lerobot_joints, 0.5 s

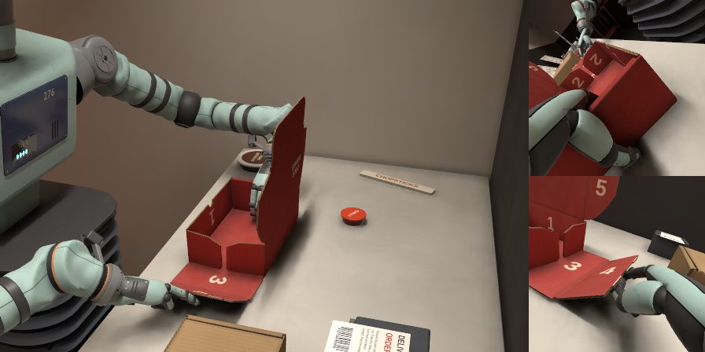R joints 24 56 -48 135 28 -61 102, 384 -98 816, 6 53 -85, 99 6 11, 0, tips 28 64 80, 24 92 102, 5 34 54. L joints 29 53 -16 95 126 -102 -39, 444 270 814, -1 -7 -100, 7 100 -7, 43, tips 13 -11 104, 18 -67 105, 3 -67 105. Torso joints 213. Base. Camera 783 -838 1467, -26 86 -44, 96 29 0
{"right_j1.pos": 23.6, "right_j2.pos": 56.0, "right_j3.pos": -48.3, "right_j4.pos": 135.2, "right_j5.pos": 27.6, "right_j6.pos": -60.5, "right_j7.pos": 102.2, "right_grip.pos": 0, "right_thumb_x.pos": 27.6, "right_thumb_y.pos": 64.3, "right_thumb_z.pos": 80.1, "right_index_x.pos": 23.9, "right_index_y.pos": 92.1, "right_index_z.pos": 102.3, "right_middle_x.pos": 4.8, "right_middle_y.pos": 33.8, "right_middle_z.pos": 53.9, "left_j1.pos": 29.2, "left_j2.pos": 53.2, "left_j3.pos": -16.2, "left_j4.pos": 94.7, "left_j5.pos": 126.4, "left_j6.pos": -101.6, "left_j7.pos": -39.2, "left_grip.pos": 54, "left_thumb_x.pos": 12.8, "left_thumb_y.pos": -10.9, "left_thumb_z.pos": 104.5, "left_index_x.pos": 17.6, "left_index_y.pos": -66.9, "left_index_z.pos": 105.3, "left_middle_x.pos": 3.4, "left_middle_y.pos": -66.7, "left_middle_z.pos": 105.4, "t1.pos": 213.2, "forward.pos": 0.0, "left.pos": 0.0, "turn_left.pos": 0.0}

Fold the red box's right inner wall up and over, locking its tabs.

{"right_j1.pos": 37.3, "right_j2.pos": 69.0, "right_j3.pos": -60.1, "right_j4.pos": 127.1, "right_j5.pos": 37.2, "right_j6.pos": -30.5, "right_j7.pos": 74.1, "right_grip.pos": 0, "right_thumb_x.pos": 27.8, "right_thumb_y.pos": 65.4, "right_thumb_z.pos": 78.9, "right_index_x.pos": 24.0, "right_index_y.pos": 92.1, "right_index_z.pos": 102.3, "right_middle_x.pos": 4.6, "right_middle_y.pos": 33.1, "right_middle_z.pos": 53.8, "left_j1.pos": 29.0, "left_j2.pos": 52.8, "left_j3.pos": -16.2, "left_j4.pos": 94.2, "left_j5.pos": 126.2, "left_j6.pos": -101.6, "left_j7.pos": -39.8, "left_grip.pos": 51, "left_thumb_x.pos": 11.8, "left_thumb_y.pos": -12.9, "left_thumb_z.pos": 104.5, "left_index_x.pos": 17.6, "left_index_y.pos": -66.3, "left_index_z.pos": 105.3, "left_middle_x.pos": 3.5, "left_middle_y.pos": -67.2, "left_middle_z.pos": 104.7, "t1.pos": 213.1, "forward.pos": 0.0, "left.pos": 0.0, "turn_left.pos": 0.0}
